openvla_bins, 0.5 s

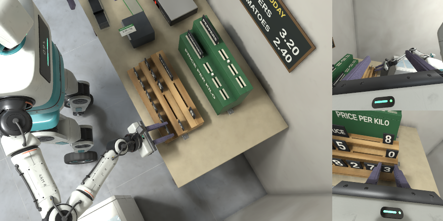R 5 82 1278, 69 -19 70, 47 85 -23, 44. L -211 -328 912, 42 91 -4, -81 35 -47, 128. Base. Camera 1312, 2 -27 -96

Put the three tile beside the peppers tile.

129 119 98 128 128 128 65 128 128 128 128 128 128 255 128 128 128
